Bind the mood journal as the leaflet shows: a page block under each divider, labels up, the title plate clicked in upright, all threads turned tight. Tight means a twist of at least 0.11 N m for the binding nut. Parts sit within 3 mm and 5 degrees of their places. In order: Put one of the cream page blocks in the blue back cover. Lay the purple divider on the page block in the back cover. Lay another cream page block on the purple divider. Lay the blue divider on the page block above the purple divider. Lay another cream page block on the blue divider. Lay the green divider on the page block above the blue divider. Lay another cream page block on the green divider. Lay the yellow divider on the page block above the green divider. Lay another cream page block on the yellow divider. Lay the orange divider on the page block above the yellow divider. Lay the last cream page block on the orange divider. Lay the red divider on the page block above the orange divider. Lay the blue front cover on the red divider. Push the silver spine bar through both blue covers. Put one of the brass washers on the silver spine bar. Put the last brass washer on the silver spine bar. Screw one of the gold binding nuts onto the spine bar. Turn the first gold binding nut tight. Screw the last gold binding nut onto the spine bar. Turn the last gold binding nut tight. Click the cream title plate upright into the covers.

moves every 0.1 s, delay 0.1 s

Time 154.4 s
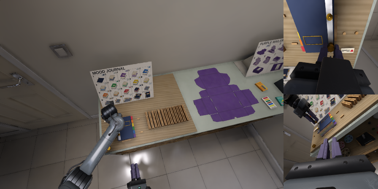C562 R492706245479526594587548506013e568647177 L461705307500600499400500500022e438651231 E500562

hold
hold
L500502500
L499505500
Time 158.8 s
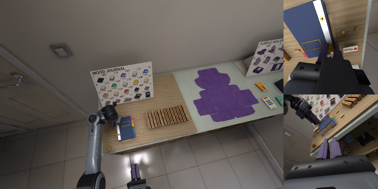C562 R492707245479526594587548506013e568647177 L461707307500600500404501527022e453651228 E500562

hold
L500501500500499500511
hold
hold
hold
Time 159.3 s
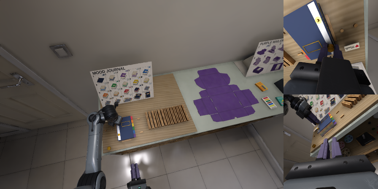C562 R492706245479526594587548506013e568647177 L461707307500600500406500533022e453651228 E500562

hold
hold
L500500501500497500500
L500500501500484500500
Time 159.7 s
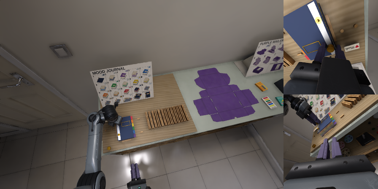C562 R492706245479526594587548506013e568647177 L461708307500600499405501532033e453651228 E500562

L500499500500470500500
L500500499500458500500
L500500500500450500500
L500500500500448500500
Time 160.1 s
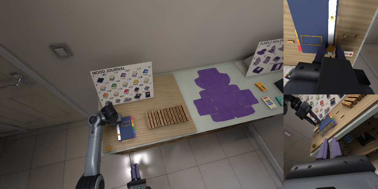C562 R492706245479526594587548506013e568647177 L461708307501600499402501481033e452652226 E500562

L500500501500448501500
L500500500500449501500
L500500500501449500500
L500500500501448500500
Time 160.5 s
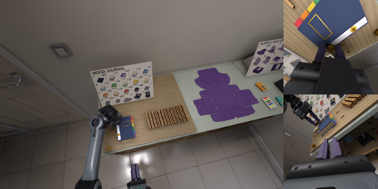C562 R492706245479526594587548506013e568647177 L461708307501600500446500416033e449653222 E500562

L500500500500448500500
L500500500500448500500
L500500500500448500500
L500500500500448500500
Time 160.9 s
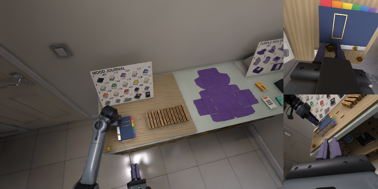C562 R492706245479526594587548506013e568647177 L461708307500600500523500403033e447653218 E500562

L500500500500448500500
L500500500500449500500
L500500500500448500500
L500500500500448500500
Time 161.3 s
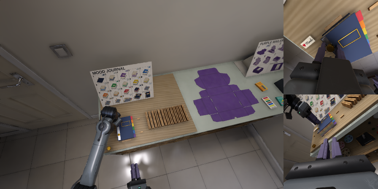C562 R492706245479526594587548506013e568647177 L460708307500600501586500449033e445654218 E500562

L500500500500449500500
L500500500500448500500
L500500501500448500500
L500500501500448500500
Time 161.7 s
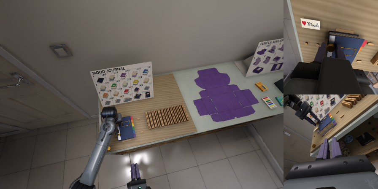C562 R492706245479526594587548506013e568647177 L460708307500600501596500527033e443654219 E500562

L500500500499448500500
L500500499499448500500
L500499500500448500500e496498514
L500500500500449500500
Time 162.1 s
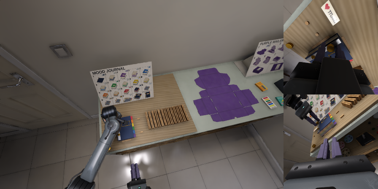C562 R492706245479526594587548506013e568648177 L460708307500600500538500593033e441653224 E500562

L500500500500449500500
L500500500500448501500
L500500500499448500500e498497510
L500500500499448500500e500499504
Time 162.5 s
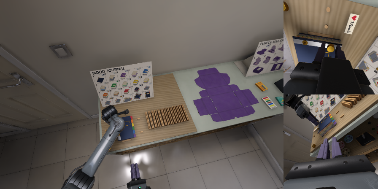C562 R492706245479526594587548506013e568647177 L460707307500600500469500595033e440652229 E500562

L500500500500448500500e500500501
L500500500500448500500e501500499
L501500500500449500500e501500499
L500500500500454500500e500500500
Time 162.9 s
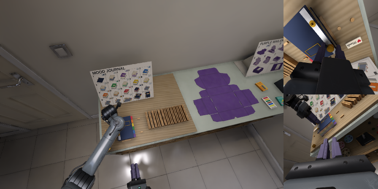C562 R492706245479526594587548506013e568647177 L461707307500600499406501535033e441651230 E500562

L500500500500463500500e500500500
L500500500500479500500
L500500500500493500500
hold
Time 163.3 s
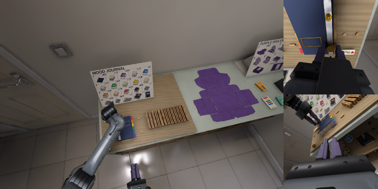C562 R492706245479526594587548506013e568647177 L461707307501600500400501500033e441652230 E500562

hold
L500500500500501500495
hold
hold
hold
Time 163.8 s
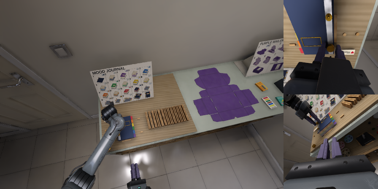C562 R492706245479526594587548506013e568647177 L461707307501600500400501501028e441651230 E500562

L500500500500500500495
hold
L500500500500500500495
hold
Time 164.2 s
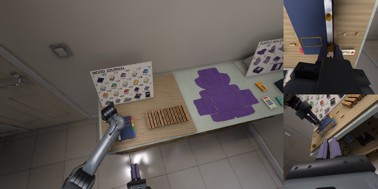C562 R492706245479526594587548506013e568647177 L461707307501600500400501501022e441651230 E500562

L500500500500502500495
L500500500500515500500
L500500500500531500504
L500500500500542500500
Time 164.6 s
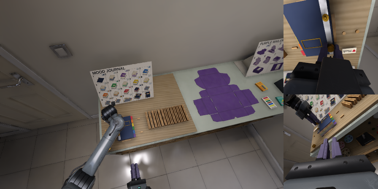C562 R492706245479526594587548506013e568647177 L461707307500600499402501517022e441652229 E500562

L500500500500549500500
L500500500500551500500
L500500500500552500500
L500500500500552500500
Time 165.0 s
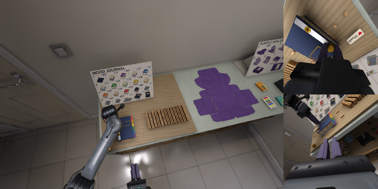C562 R492706245479526594587548506013e569647177 L461707307500600499440501580022e441653225 E500562

L500500500500552500500
L500500500500552500500
L500500500500552500500
L500500500500552500500
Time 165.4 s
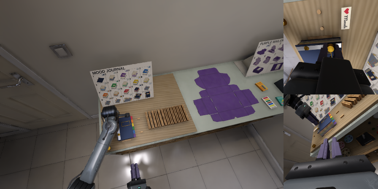C562 R492706245479526594587548506013e568647177 L461707308499600500526501597022e442653220 E500562

L500500500500552500500
L500500500500552500500
L500500500500552500500
L500500500500552500500
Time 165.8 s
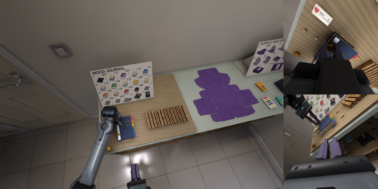C562 R492706245479526594587548506013e568647177 L461708308499600500582501557022e443654219 E500562

L500500500500552500500
L500500500500552500500
L500500500500552500500
L500500500500552500500
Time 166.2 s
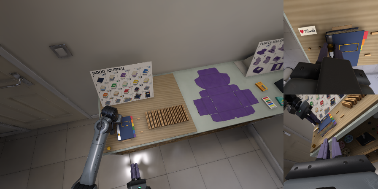C562 R492706245479526594587548506013e568647177 L461708308500600501598501480022e445654218 E500562

L500500500500552500500
L500500500500552500500
L500500500500552500500
L500500500500551500500
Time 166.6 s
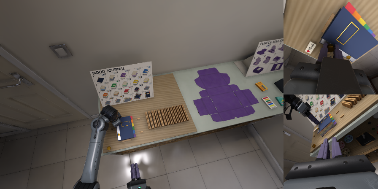C562 R492706245479526594587548506013e568647177 L461708308500600501544501410022e448653220 E500562

L500500500500552500500
L500500500500552500500
L500500500500552500500
L500500500500552500500e507496515
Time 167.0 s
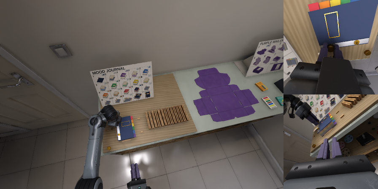C562 R492706245479526594587548506013e568647177 L461708307501600500466501406022e451652224 E500562

L500500500500552500500e505497511
L500500500500552500500e502499504
L500500500500552500500e500500501
L500500500500552500500e500500500
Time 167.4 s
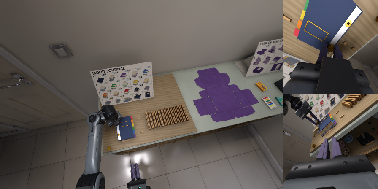C562 R492706245479526594587548506013e568647177 L461708307501600500413501450022e452652227 E500562

L500500500500551500500e499501500
L500500500500546500500
L500500500500537500500e500500502
L500500500500521500500
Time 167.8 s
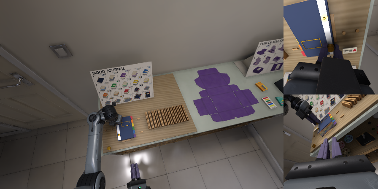C562 R492706245479526594587548506013e568647177 L461708307500600499402501521022e453651228 E500562

L500500500500507500500
hold
hold
L500500500500500500511
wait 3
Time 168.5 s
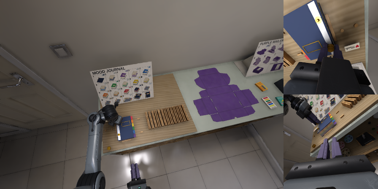C562 R492707245479526594587548506013e568647177 L461708307500600499405501533022e453651228 E500562

hold
hold
L500500500500491500500
L500500500500476500500
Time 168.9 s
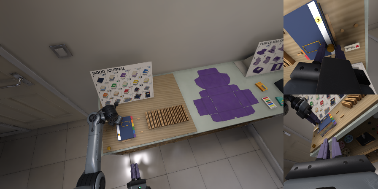C562 R492707245479526594587548506013e568647177 L461708307500600499405501533033e453651228 E500562

L499500499500463500500
L500500499500454500500
L500500500500450501500
L500500501500448501500
